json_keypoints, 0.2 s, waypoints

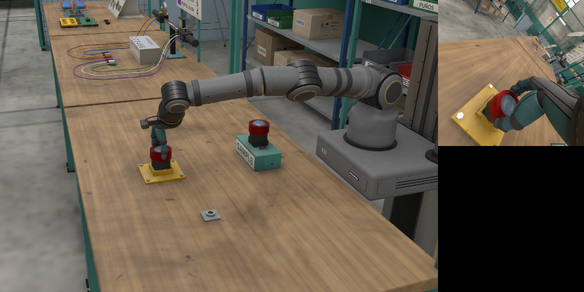R 644 -111 70, 0 0 -100, 5 -100 0, 52, tips 13 8 105, 20 72 106, 5 72 105. Base. Camera 887 1089 653, -29 -86 -42, -95 32 2
{"arm": {"points": [643.9, -111.3, 189.7, 642.5, -75.3, 69.7, 646.3, -147.0, 69.6], "thumb": [12.6, 7.6, 104.6], "index": [20.2, 71.7, 105.6], "middle": [5.3, 72.3, 105.4]}, "base": [0.0, 0.0, 0.000]}

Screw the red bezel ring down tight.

{"arm": {"points": [643.7, -110.7, 188.3, 642.2, -81.5, 68.3, 645.5, -139.2, 68.2], "thumb": [12.6, 10.6, 104.6], "index": [20.2, 70.7, 105.6], "middle": [5.3, 71.3, 105.4]}, "base": [0.2, -0.1, 0.000]}
